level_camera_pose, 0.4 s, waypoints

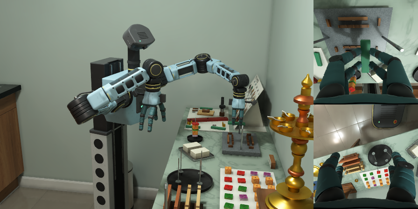R -15 481 1344, 0 100 0, 43 0 90, 112, tips 19 -66 131, 19 66 131, -19 66 131, -19 -66 131. L 419 626 1760, -1 100 0, -20 0 -98, 14, tips 19 14 130, 19 -16 130, -19 -16 130, -19 14 130. Base. Camera 776, 0 29 96, 100 0 0
R496620586500600500543500590112t500500500i500500500m500500500r500500500 L605657690499600500480500402014t500500500i500500500m500500500r500500500 B500500500

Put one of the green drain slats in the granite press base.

L611677689500600500482500402000t500476487i500538474m500538474r500463475
